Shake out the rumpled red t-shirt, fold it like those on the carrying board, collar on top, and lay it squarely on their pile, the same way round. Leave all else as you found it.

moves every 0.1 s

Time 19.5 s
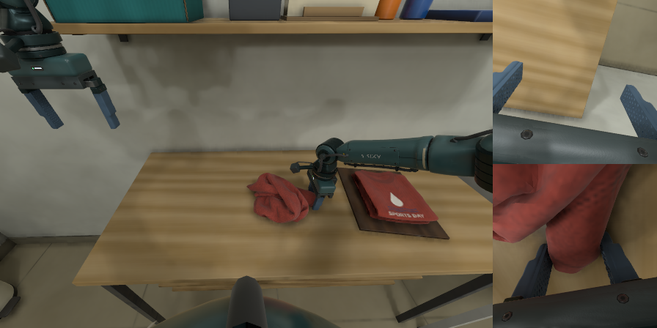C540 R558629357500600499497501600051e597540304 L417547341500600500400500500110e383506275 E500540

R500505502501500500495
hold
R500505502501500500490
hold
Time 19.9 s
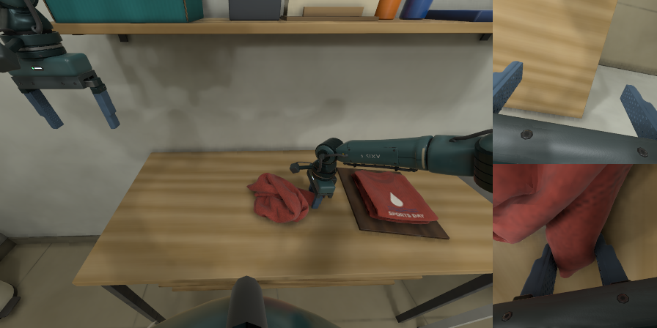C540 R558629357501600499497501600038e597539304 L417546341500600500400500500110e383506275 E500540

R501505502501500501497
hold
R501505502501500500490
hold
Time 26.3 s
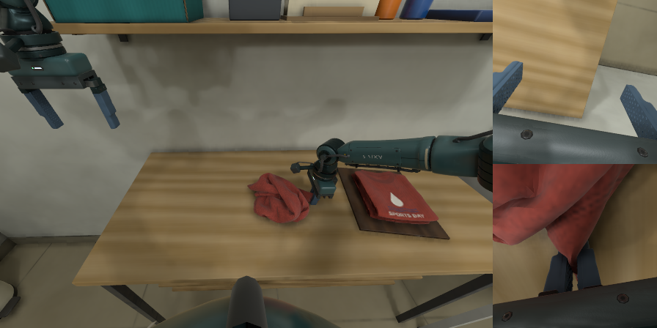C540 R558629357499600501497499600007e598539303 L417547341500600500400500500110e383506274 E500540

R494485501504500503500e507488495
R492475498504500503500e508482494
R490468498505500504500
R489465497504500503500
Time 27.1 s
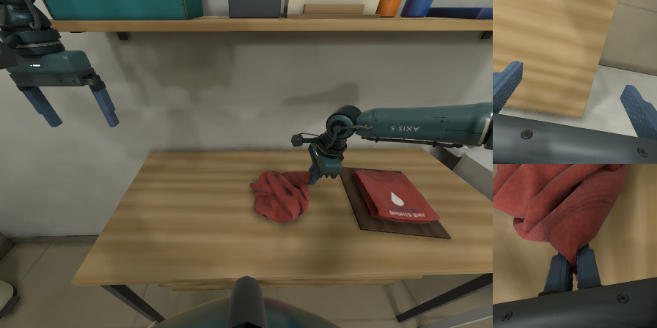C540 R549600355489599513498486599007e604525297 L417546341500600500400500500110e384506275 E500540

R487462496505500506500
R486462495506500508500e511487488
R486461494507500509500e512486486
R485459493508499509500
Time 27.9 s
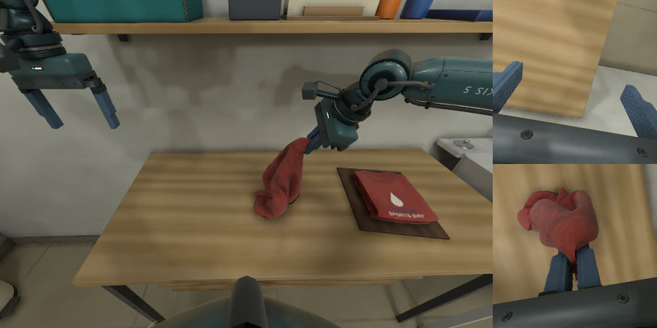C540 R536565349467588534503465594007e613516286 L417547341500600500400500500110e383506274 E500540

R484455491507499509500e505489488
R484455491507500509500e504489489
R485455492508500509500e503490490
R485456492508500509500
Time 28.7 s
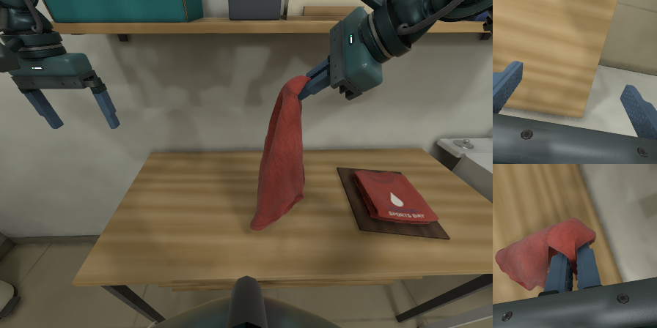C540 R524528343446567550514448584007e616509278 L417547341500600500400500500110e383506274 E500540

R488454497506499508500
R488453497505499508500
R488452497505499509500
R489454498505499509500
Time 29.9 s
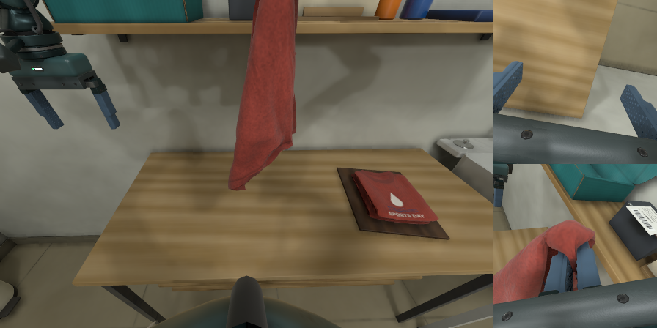C540 R514485341426534559530439573006e612501277 L417547341500600500400500500110e383506274 E500540

hold
hold
hold
hold
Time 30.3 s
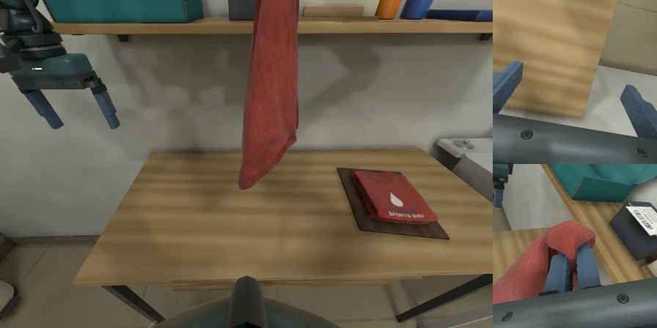C540 R514485341426534559530439573006e612501277 L417547341500600500400500500110e383506274 E500540

hold
hold
E500496
E500481
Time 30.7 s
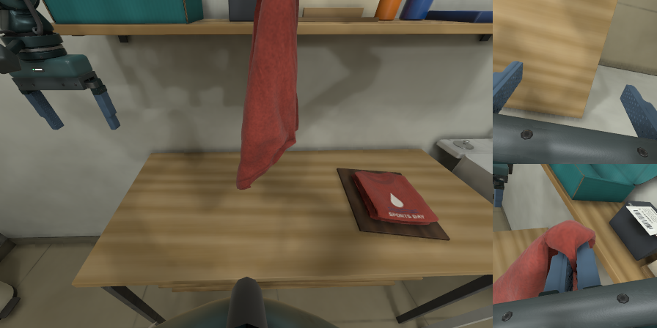C540 R514485341426534559530439573006e612501277 L417547341500600500400500500110e383506274 E500540

E500460
E500450
E500459
hold
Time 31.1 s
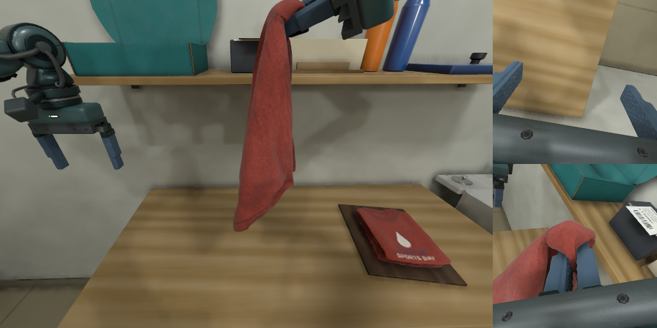C529 R514489339426534558530439573006e612505275 L417550339500600500400500500110e383510272 E500529

hold
hold
hold
hold
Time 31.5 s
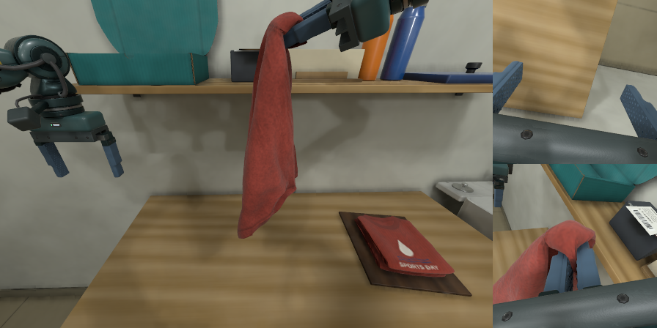C528 R514489339426534558530439573006e612505275 L417551339500600500400500500110e383510272 E500528

hold
hold
hold
hold
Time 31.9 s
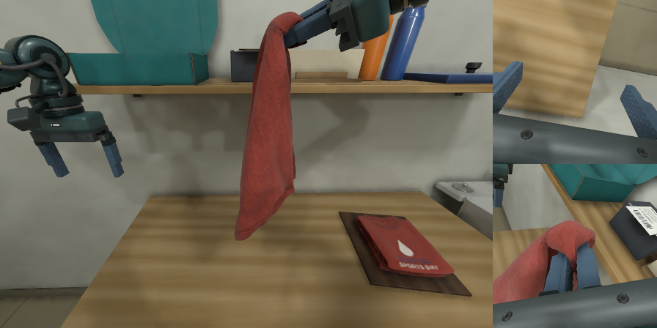C528 R514489339426534558530439573006e612505275 L417551339500600500400500500110e383510272 E500528

hold
hold
hold
hold
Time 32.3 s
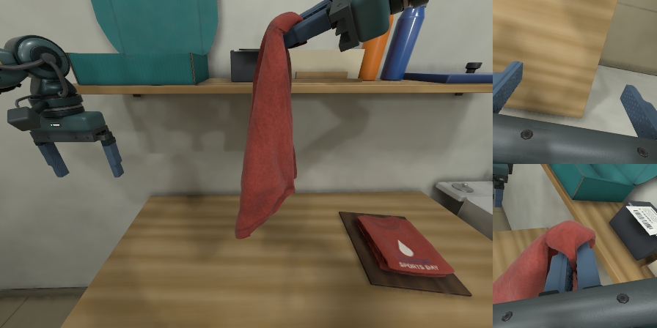C528 R514489339426534558530439573006e612505275 L417551339500600500400500500110e383510272 E500528

hold
hold
hold
hold
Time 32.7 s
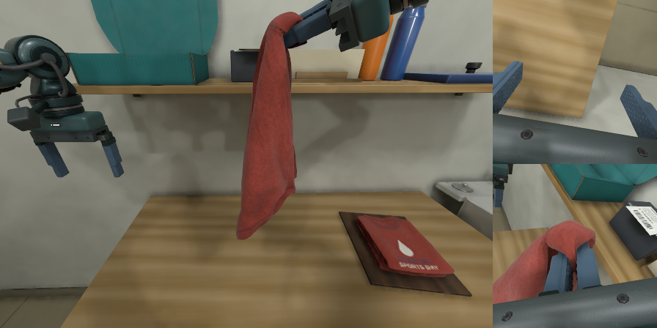C528 R514489339426534558530439573006e612505275 L417551339500600500400500500110e383510272 E500528

hold
hold
hold
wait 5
R500501500498498501500 L503499499496496496500
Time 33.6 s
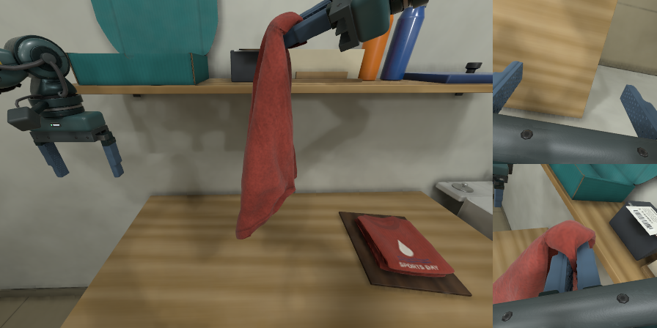C528 R514489339426534558530439573006e612505275 L417551339500600500400500500110e383510272 E500528

R499501499496496502500 L505498498493491491495
R499501499495495502500 L507498499492489489500
R499500497495494501500 L508497499491490489496
R499500497495494501500 L509496499491490490500
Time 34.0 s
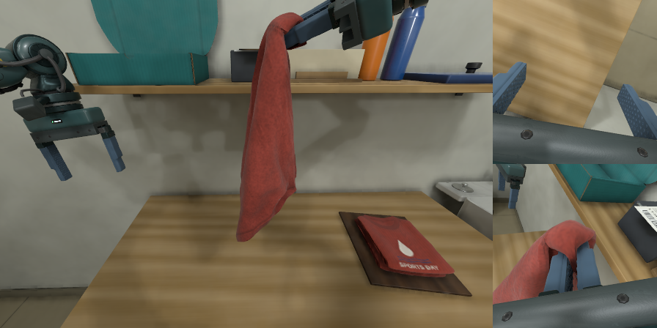C528 R514490338422536551526445579006e612507277 L419550339515598490402514485103e384511275 E500528

R499500498494495501500 L509496498491489490497
R499501499494495501500 L509496498492489490500
R499501498495495502500 L509495499492490489500
R499501498495495502500 L510495499491490489500
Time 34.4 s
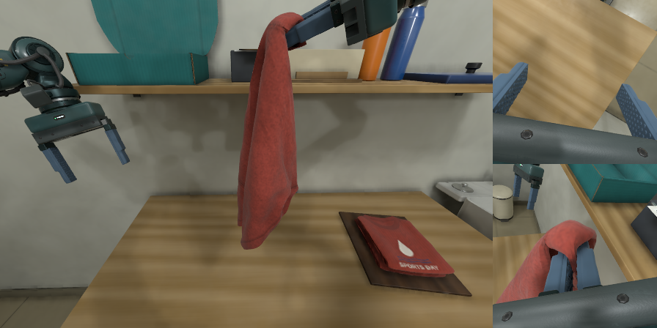C528 R513490337417538541521452585006e611509279 L423548338532593481409525468100e385513277 E500528

R500500498494495501500 L512494499491489489495
R499500498494495501500 L512494500491489490500
R499501497495495501500 L511493500492489490500
R499501497495495501500 L512494500492490489500
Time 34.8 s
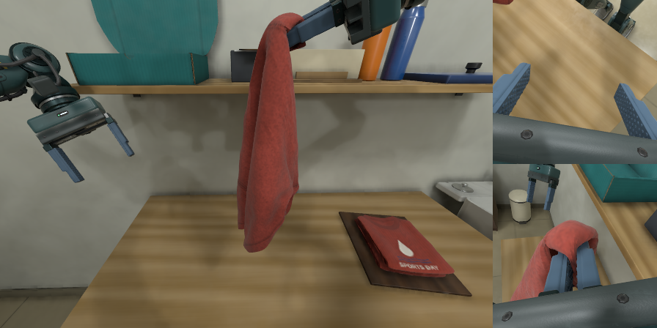C528 R513490336414540532515460590006e610510282 L428545338549584476420533450095e385515278 E500528

R500500498494495502500 L511494500491490489495
R499501498494495501500 L511493500491490490500e499502499
R500501498495495501500 L512493501492489490500
R499500497495495501500 L512492501492489489500
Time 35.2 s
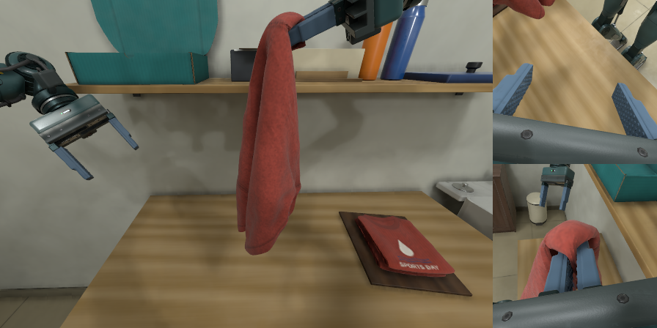C528 R513490335411541522509467594006e608511284 L433542338565572476435537434090e384516278 E500528

R499500497494495502500 L512493500491490489495
R499501498494495502500 L511493501491490489500
R500501498495495501500 L511493502492489489500
R500500498495495501500 L511493501492489490500
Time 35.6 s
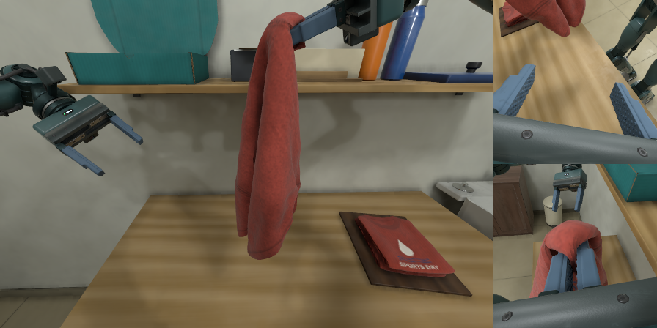C528 R512490334409540512502475597006e607513287 L438539339580557479453537420085e382519276 E500528

R499500497495495501500 L511493501491490490495
R500500498494495501500 L510492502491490489500
R500500498494495502500e496500504 L510493502492489489500
R500500498495495502500 L509493502492489489500
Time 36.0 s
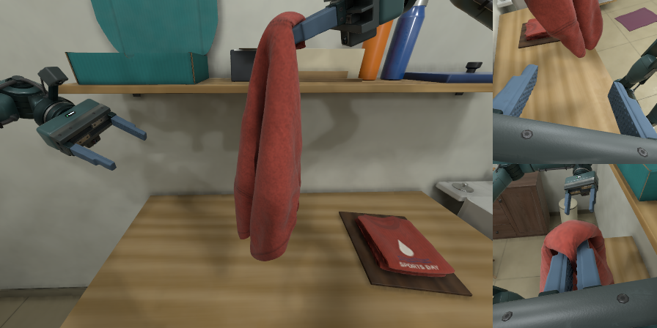C528 R512490333408539502495484599006e605513289 L443536339590541486472532410080e378523273 E500528

R499500497495495501500 L508493502492490490495
R500501498494495501500 L508494502492490490500
R500500498494495501500 L508494502491489489500
R500500498495495501500 L506494502491489489500
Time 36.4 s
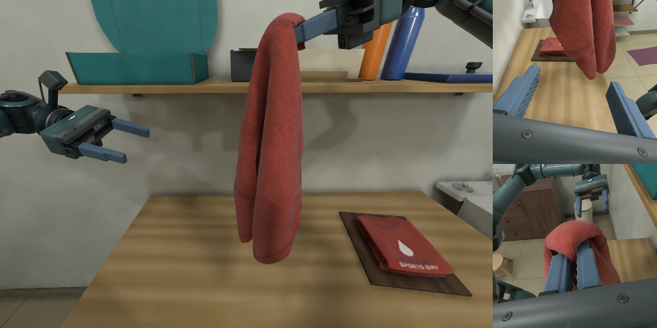C528 R512491333407537492488491599006e603514291 L446533340597525497491523403075e375526268 E500528

R499500497495494501500 L505494502491490489495
R500500498494495502500 L505495503492490490500e493506487
R500499499495495501500 L504496503492490490500e494504488
R500499499497497501500 L502497501495494494500
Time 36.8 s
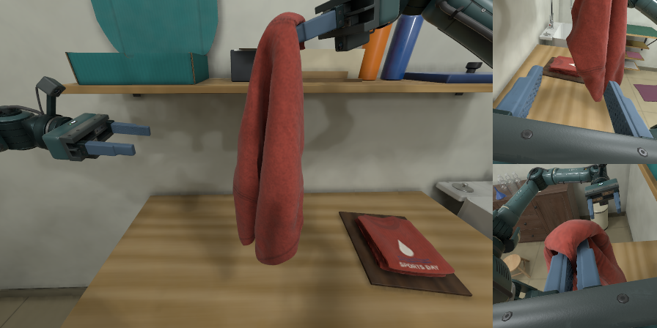C528 R512490332408534482480499598006e600515293 L448531341599510510509510401070e372529263 E500528

hold
L500500500
R501500500
hold
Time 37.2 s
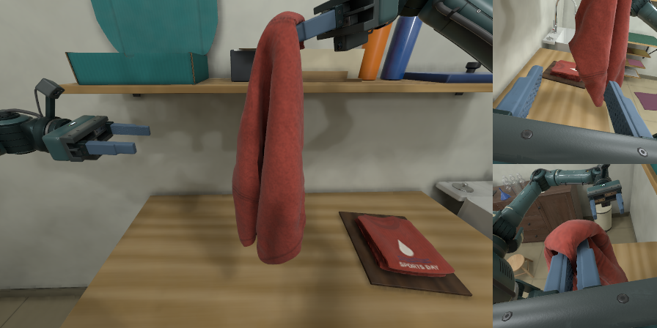C528 R512490332408534481479499598006e600515294 L448531341599509511511508401070e372529263 E500528

hold
hold
hold
hold
hold
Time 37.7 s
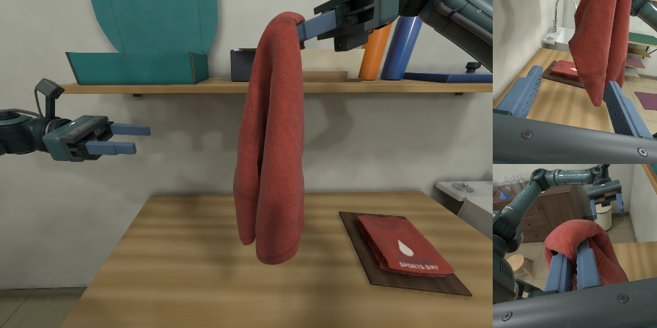C528 R512490332408534481480499598006e600515294 L448531341599509511510509401070e372529263 E500528

R500501500506498497500 L501499499
R500502500513495494500 L502498498
R499503499516494492500 L502498497
R499503499516494492500 L502498497499499499500
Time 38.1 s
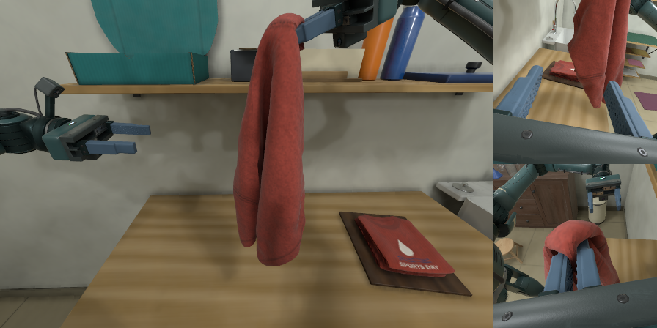C528 R512491332412543482474487596006e597513294 L449530341599509511510509401070e372529262 E500528

R500503500515495492500 L503497497
R500503500515495492500 L504496497499500500500
R499503500516494493500 L504497496
R499502501516494493500 L504497496
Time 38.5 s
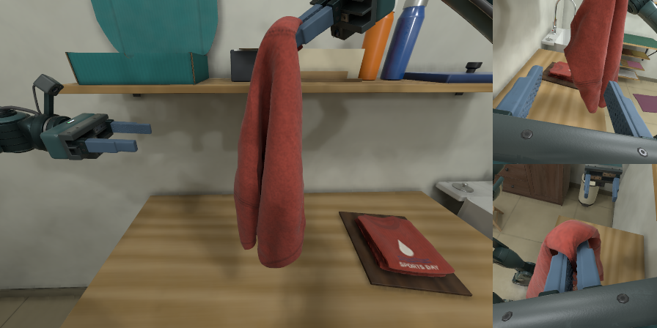C528 R512493332418556486463469588006e594509294 L451529339599509512511507401070e371529261 E500528

R499502501516495493500 L504496495
R499502500515495493500e496489496 L504496495499500500500
R499503500515495492500 L504496495
R499502501516495492500 L504496495
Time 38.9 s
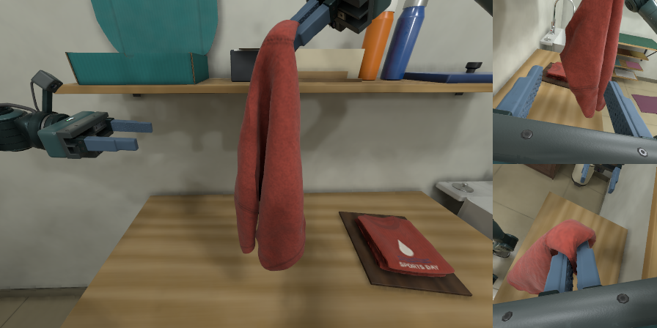C528 R512494332426567494453454575006e592505293 L452527337599509512511506401070e371529260 E500528

R499502501516494493500 L505495495
R499502501515494493500 L505495494499500500500
R499502501515495493500 L505495494
R499501501516495493500 L505495494
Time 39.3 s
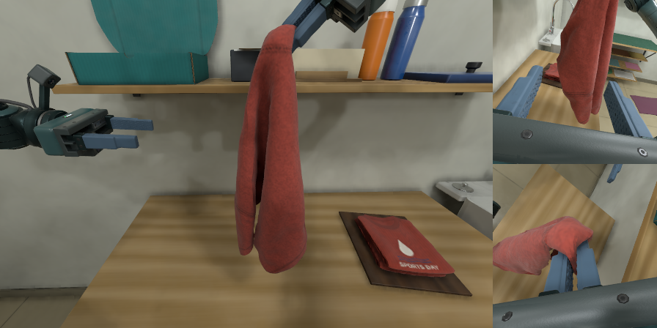C528 R511495332434575505442444559006e590502292 L454525335599509512511505401070e370529259 E500528

R499501501516494493500 L505495494
R499501501515494492500 L505495495499500500500
R498501501515495492500 L506495495
R498501501516495493500 L505495494
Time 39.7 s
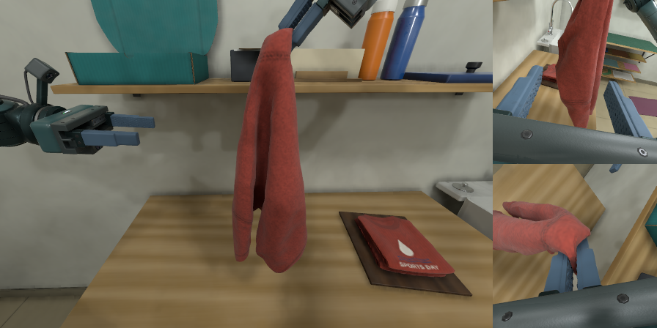C528 R511495333442579518431440540006e590500291 L457523333599509512511504401070e370529258 E500528

R499501501516494493500 L505495494
R499500501516494493500 L505495494499500499500
R499500502516495493500e503494494 L505495495
R499500502515495493500 L505495494
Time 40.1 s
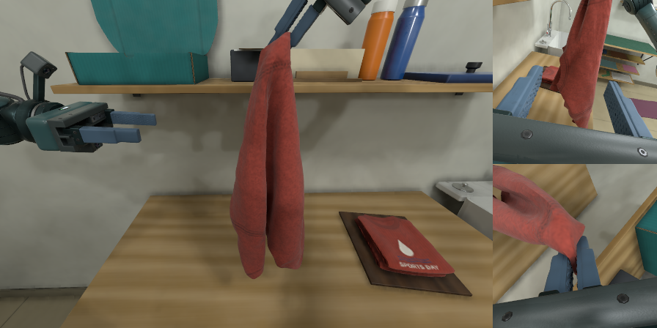C528 R510495334448579532422440520006e591498289 L459521330599508512511503401070e370528257 E500528

R499500501515495493500 L505496494499500500500
R499500501515494493500 L504496495
R499500501516494493500 L504496495
R498500501516495492500 L505496495
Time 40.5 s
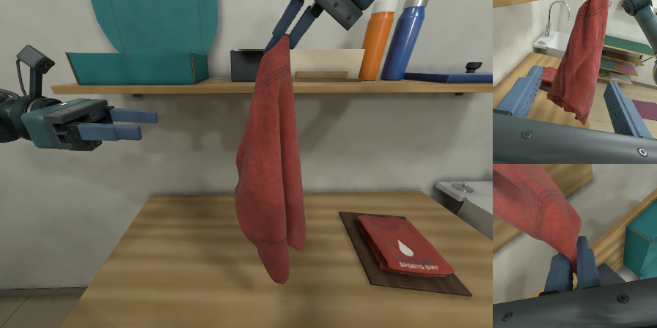C528 R510496334453575546415447500006e593497287 L461519328599508512512503401070e370528256 E500528

R498499501516495492500 L505496496499500500500
R498499502515495493500 L504496496
R499499502515494493500 L504497496
R500499501515494493500 L503497496
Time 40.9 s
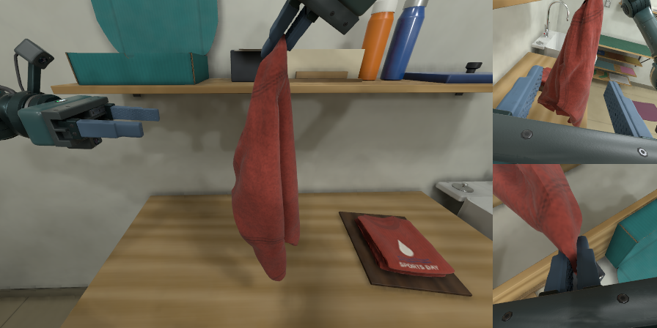C528 R509495335457568559411459482006e594497286 L463518326599508512512502401070e370528256 E500528

R499498501516494493500 L503497497
R499498501516495493500 L503497497499500500500
R499498501515495493500e506499494 L502497497
R499498501514495493500 L502498497
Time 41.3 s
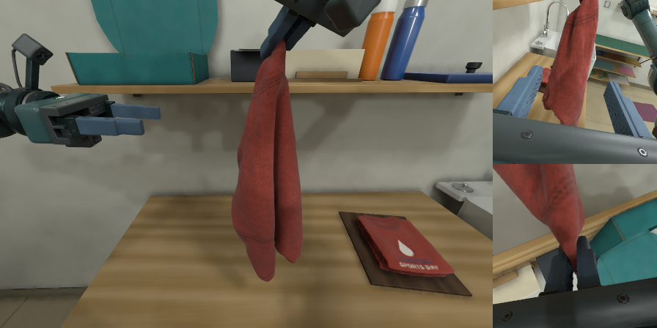C528 R508495335458557570409475466006e597497284 L464516325599509512512501401070e370528256 E500528

R499499501509497495500
hold
hold
hold
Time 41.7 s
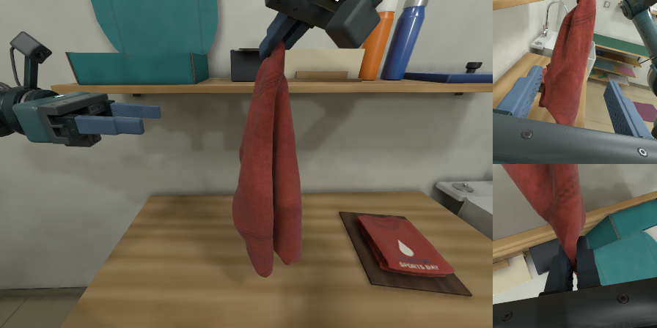C528 R508494336458554574409482462006e598497283 L464516324599508512512501401070e370528255 E500528

hold
hold
hold
hold
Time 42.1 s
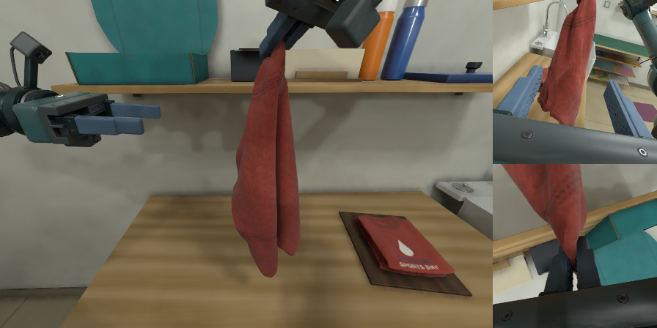C528 R508494336458554573409481462006e597497283 L464516324599508512512501401070e370528256 E500528

hold
hold
hold
hold
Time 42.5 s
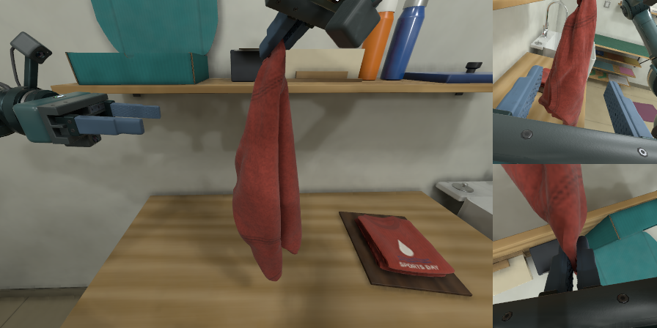C528 R508494336458554573409481462006e597497283 L464516324599508512512501401070e370528256 E500528

hold
hold
hold
hold
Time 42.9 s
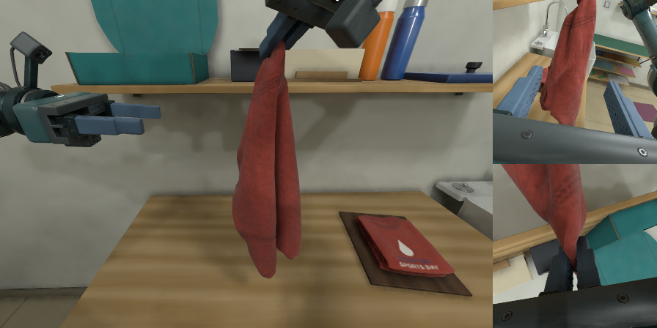C528 R508494336458554573409481462006e597497283 L464516324599508512512501401070e370528256 E500528

hold
hold
hold
hold
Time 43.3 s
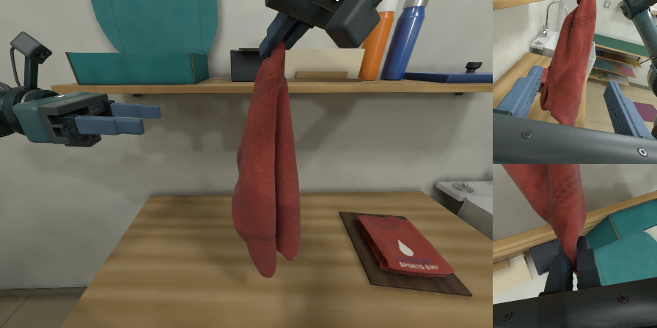C528 R508494336458554573409481462006e597497283 L464516324599508512512501401070e370528256 E500528

hold
hold
hold
hold
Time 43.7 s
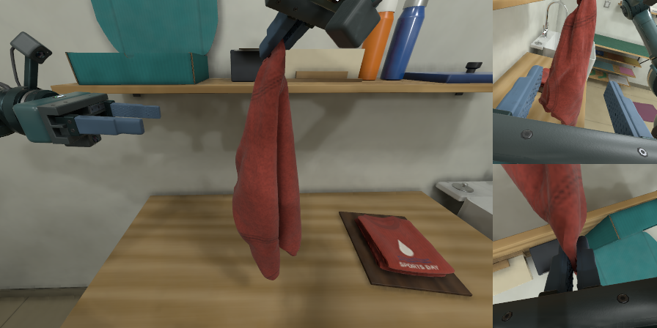C528 R508494336458554573409481462006e597497283 L464516324599508512512501401070e370528256 E500528

hold
hold
hold
hold
